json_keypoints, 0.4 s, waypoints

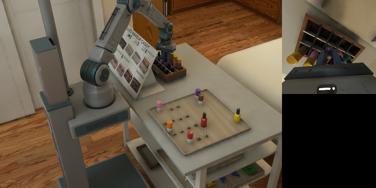R 574 256 80, -1 0 -100, -58 82 0, 24. Camera -311 -1345 1161, 33 74 -59, 90 -44 -5
{"arm": {"points": [574.6, 255.6, 199.6, 586.7, 237.6, 79.5, 561.2, 273.8, 79.7]}}

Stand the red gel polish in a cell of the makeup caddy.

{"arm": {"points": [573.4, 249.5, 251.3, 585.5, 231.8, 131.2, 560.0, 268.0, 131.4]}}
